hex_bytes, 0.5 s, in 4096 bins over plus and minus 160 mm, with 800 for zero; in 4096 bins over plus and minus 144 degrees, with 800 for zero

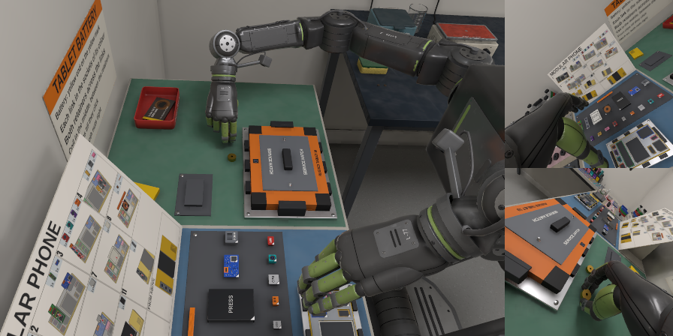R -16 698 775, 0 100 0, 3 0 -100, 13, tips 15 32 124, 24 60 125, 6 61 125, -10 40 59, -21 40 54. L 158 462 244, 0 100 0, 100 0 3, 96, tips 15 12 123, 21 -106 124, 4 -106 125, -13 -107 122, -28 -104 102. Base. Camera 710, 5 73 69, 100 -7 0

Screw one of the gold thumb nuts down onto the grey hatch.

93D84050E8007FE6E8FFF80080080080080080080080080080180A7ED7FC80B7EC8008047FE800800800000800800800800800800800800800800800800800800800800800800
